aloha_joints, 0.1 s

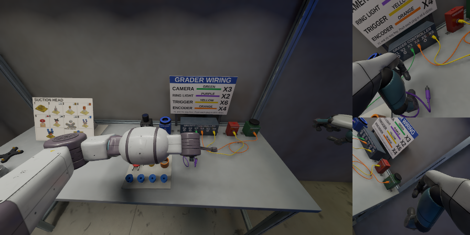R joints 135 99 -117 96 110 -34 -49, 632 -690 1101, 42 -11 -90, 82 48 32, 17, tips 24 32 133, 25 84 135, 9 55 93. L joints 86 28 -87 118 28 -91 90, 623 -63 939, 5 -4 -100, -100 -3 -5, 16, tips 24 -33 133, 26 -84 135, 9 -54 93. Torso joints 507. Base. Camera 185 4 1494, 82 3 -57, 4 -100 0
[1.504, 0.489, -1.511, 2.060, 0.497, -1.581, 1.577, 0.14, 0.024, -0.033, 0.133, 0.026, -0.084, 0.135, 0.009, -0.054, 0.093, 2.355, 1.735, -2.040, 1.683, 1.918, -0.592, -0.850, 0.14, 0.024, 0.032, 0.133, 0.025, 0.084, 0.135, 0.009, 0.055, 0.093, 0.507, 0.000, 0.000, 0.000]

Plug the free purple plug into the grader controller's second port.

[1.469, 0.391, -1.485, 2.029, 0.486, -1.827, 1.785, 0.14, 0.024, -0.032, 0.134, 0.026, -0.084, 0.135, 0.009, -0.054, 0.093, 2.354, 1.735, -2.043, 1.682, 1.921, -0.590, -0.853, 0.14, 0.024, 0.032, 0.133, 0.026, 0.084, 0.135, 0.009, 0.055, 0.093, 0.507, 0.000, 0.000, 0.000]
